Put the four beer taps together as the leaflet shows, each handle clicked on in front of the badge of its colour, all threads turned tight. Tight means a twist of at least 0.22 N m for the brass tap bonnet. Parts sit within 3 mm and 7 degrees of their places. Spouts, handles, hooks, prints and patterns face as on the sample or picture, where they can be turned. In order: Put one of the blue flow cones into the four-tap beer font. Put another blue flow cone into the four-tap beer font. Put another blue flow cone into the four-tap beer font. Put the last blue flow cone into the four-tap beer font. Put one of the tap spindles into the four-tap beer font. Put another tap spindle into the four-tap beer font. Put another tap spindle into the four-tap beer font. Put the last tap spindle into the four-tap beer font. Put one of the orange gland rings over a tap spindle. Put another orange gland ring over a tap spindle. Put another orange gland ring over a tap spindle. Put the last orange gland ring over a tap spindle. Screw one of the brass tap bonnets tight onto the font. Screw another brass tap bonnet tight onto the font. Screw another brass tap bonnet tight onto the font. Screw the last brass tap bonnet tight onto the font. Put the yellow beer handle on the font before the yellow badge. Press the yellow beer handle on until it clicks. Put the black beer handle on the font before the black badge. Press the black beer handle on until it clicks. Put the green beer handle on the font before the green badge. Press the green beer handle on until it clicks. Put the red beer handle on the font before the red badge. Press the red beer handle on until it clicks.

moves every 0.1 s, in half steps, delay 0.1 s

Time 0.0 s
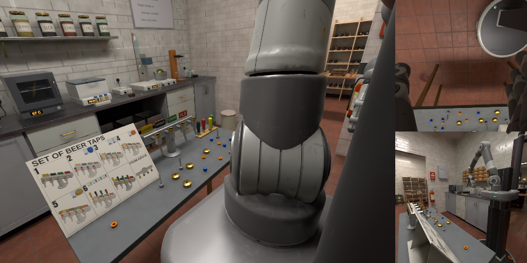C525 R626556376500600500428500430152t500408676i530590678m500590678r470590678e543449337

hold
Ri500503499r500503499
Ri500513494r500513494
Ri500520490r500520490
Ri500528482r500528482
Ri500522485r500522485
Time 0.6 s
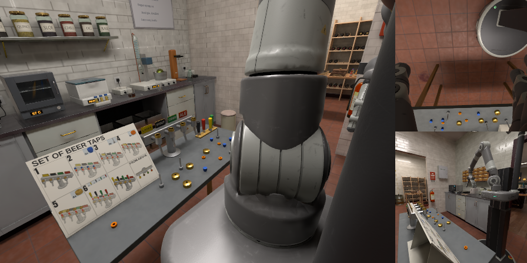C525 R626556376500600500428500430152t500408676i530605671m500590678r470605671e543449337

Ri500515489r500515489
Ri500507494r500507494
hold
Rt500501500i500501499m500499500r500501499
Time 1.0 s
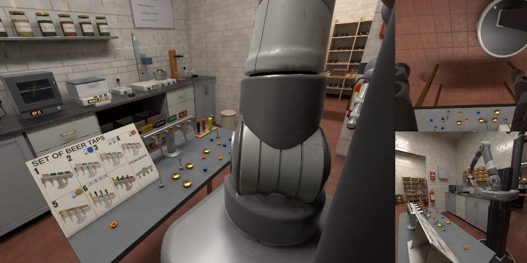C525 R626556376500600500428500430152t500407676i530623659m500590678r470623659e543449337

R487500513500498500500t500509500m500491500
R468500534500496500500t500512500m500488500
R449502553500486500500t500511500m500489500
R436504562500474500500t500509499m500490499
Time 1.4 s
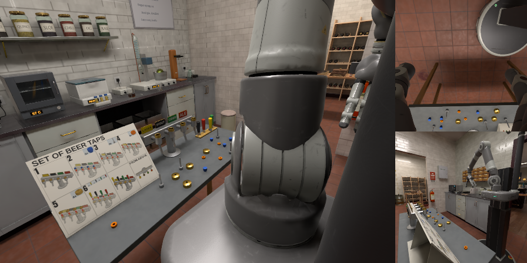C525 R621556381500600500430500428140t500417677i530622659m500580679r470622659e542449337

R432506560500466500500t500508499m500489499
R437508552500464500500t500507500m500489500
R439508544500464500500t500507500m500488500
R439508542500462500500t500507500m500488500
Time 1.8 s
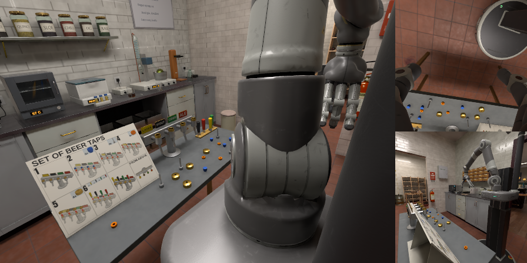C525 R607558394500600500451500413118t500426676i530623659m500567678r470623659e538448336

R439508540500462502500t500508500m500488500
R438510538500462502500t500508500m500488500
R436512536502462500500t500508500m500488500
R436512534502464500500t500509500m500488500
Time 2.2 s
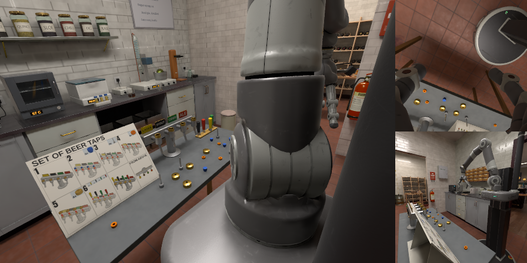C525 R593560403500600500479500402096t500434676i530623659m500553678r470623659e535448336

R434512532500464502500t500509500m500488500
R434514530500462502500t500510500m500488500
R434514528500462500500t500510500m500488500
R432514526500464500500t500510500m500488500
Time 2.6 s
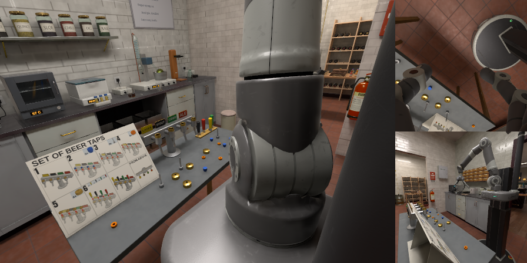C525 R578563410500600500508500400072t500443676i530623659m500539678r470623659e533447336

R430516524502464500500t500511500m500494500
R431518522502462500500t500511500m500495500
R431516518500462502500t500512500m500496500
R429518518500464502500t500512499
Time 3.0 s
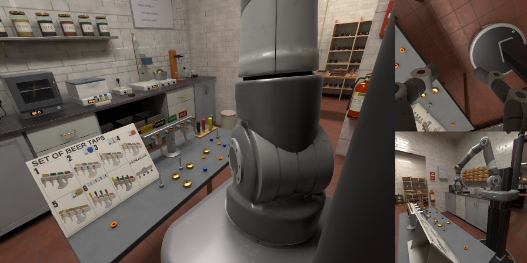C525 R563567415500600500536500407052t500455676i530623659m500530678r470623659e530447336

R429520516500464500500t500513499
R429520514500462500500t500505499m500492498
R429520510500462502500t500517495i500499501m500473490r500499501
R431522508500464502500t500505500i500502498m500501500r500502498
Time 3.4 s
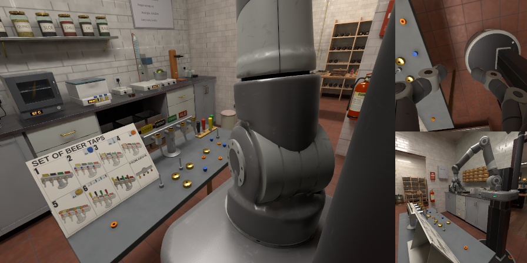C525 R547571419500600500562499421034t500466676i530623659m500524677r470623659e527448338

R430522506502464500500t500501501m500506502
R428522504502462500500t500498502m500515505
R430522500500462500500i500503497r500503497
R432524498500464500500e493504510
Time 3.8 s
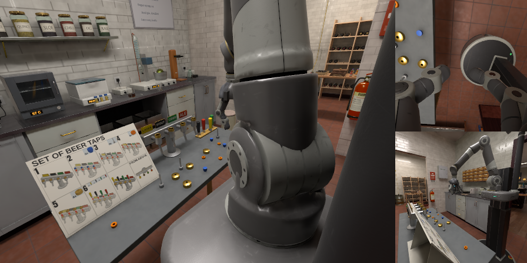C525 R531576420500600500582500443031t500471676i530622659m500525678r470622659e524449340

R430526496500464502500
R432526494500464502500i500504496m500501500r500504496
R430526492500462502500
R431526488500462500500
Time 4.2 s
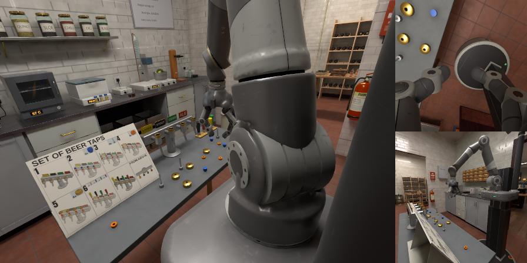C525 R515582419500600500595500468032t500471676i530622659m500526678r470622659e521450343

R433528484500464500500
R429530480502464502500
R429532476502468502500
R428532472500474500500
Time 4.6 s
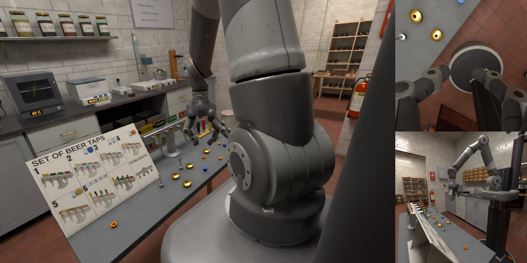C525 R500589415500600500600500496033t500471676i530622659m500527678r470622659e517451345

R437528474500484500500
R457522479500492500500
R479512487
R492504496500500502500
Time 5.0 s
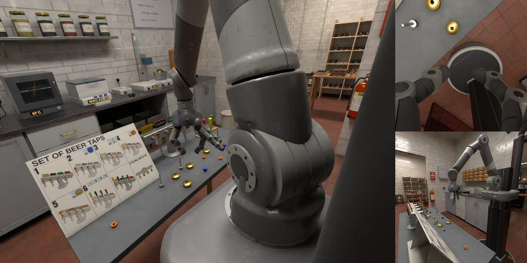C525 R488594410501600500600499508033t500471676i530622659m500527678r470622659e512453347

hold
hold
hold
B500500498
B501500493
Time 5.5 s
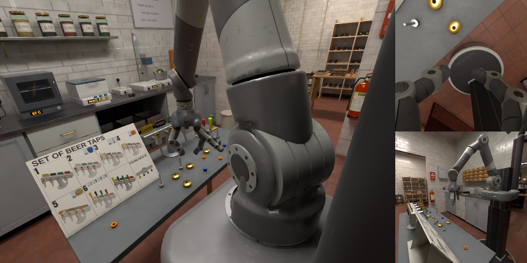C525 R487595410500600500600500507033t500471676i530622659m500527678r470622659e512453347

B501500485
B502500477
R502500500 B503500470
B504500463
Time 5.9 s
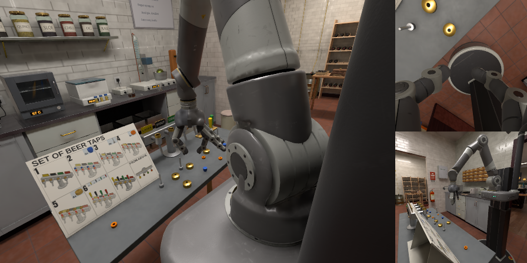C525 R492595412500600500600500503033t500471676i530622659m500527678r470622659e513453349

R502500502 B504500457
B504500451
B505500446
B506500440
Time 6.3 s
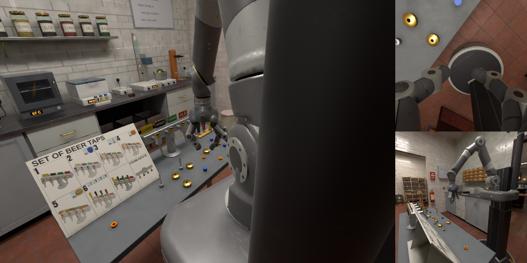C525 R506595419500600500600500490033t500471676i530622659m500527678r470622659e519453353

R500500500 B506500435
B506500431
B507499427
B507499424
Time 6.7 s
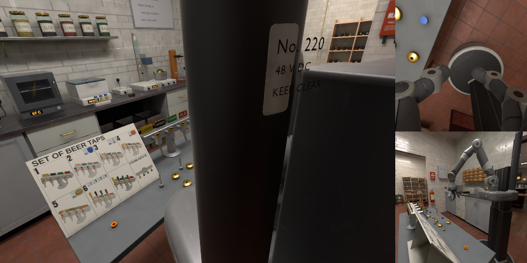C525 R529594425500600500596500471033t500471676i530622659m500527678r470622659e529453358

B507499422
B507499421
B508499419
B508499419
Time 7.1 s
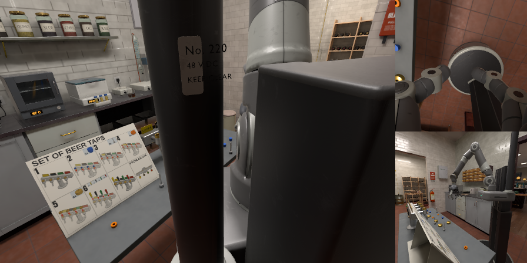C525 R558594426500600500586500448033t500471676i530622659m500527678r470622659e541453361

B508499419
B507499420
B507499421
B507499423
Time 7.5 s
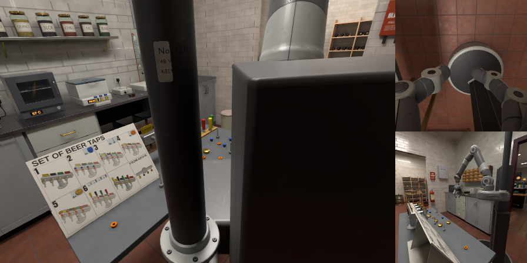C525 R587595420500600500570500429033t500471676i530622659m500527678r470622659e555453361

B507499426
B507499430
B506499434
B505499439
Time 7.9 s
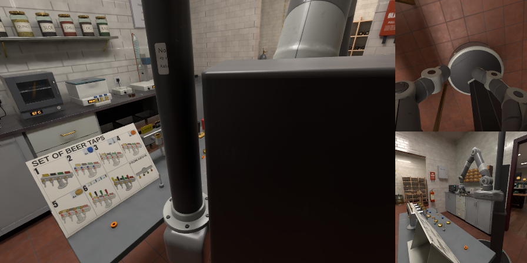C525 R612594408500600500552500414033t500471676i530622659m500527678r470622659e567453359

B505499443
B505499449
B504500455
B503500461
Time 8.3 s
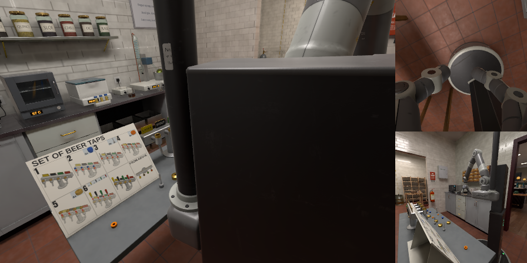C525 R629594395500600500535500406033t500471676i530622659m500527678r470622659e576453354

B503500467
B502500474
R500500502 B501500482
B501500489
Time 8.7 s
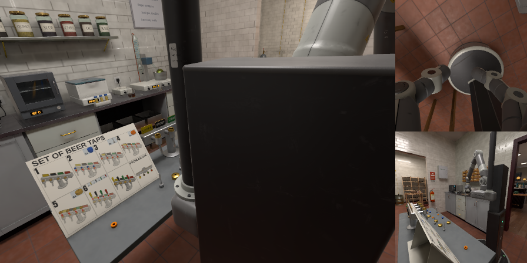C525 R638595387500600500526500403033t500471676i530622659m500527678r470622659e580453351

R498500502 B502500496
B507500499
B516500501
B527500501
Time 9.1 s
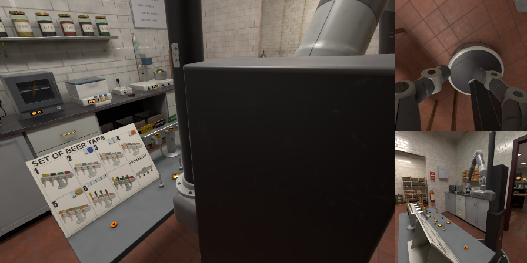C525 R640594386500600500523500403033t500471676i530622659m500527678r470622659e582453352

B537500502
B546500503
B553500503
B559500502
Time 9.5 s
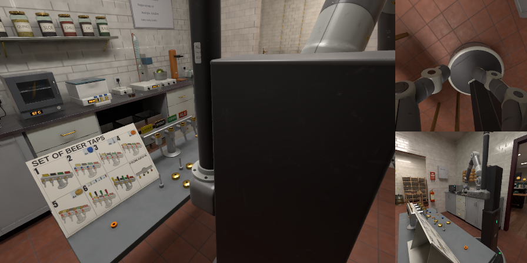C525 R649594398500600500523500403033t500471676i530622659m500527678r470622659e591453364

B563500501
B565500501
B565500500
B563500500
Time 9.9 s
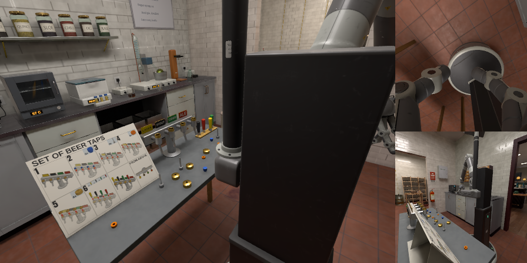C525 R665595421500600500524500403033t500471676i530622659m500527678r470622659e608453387

B559500500
B554500500
B546500500
R498498498 B537500500
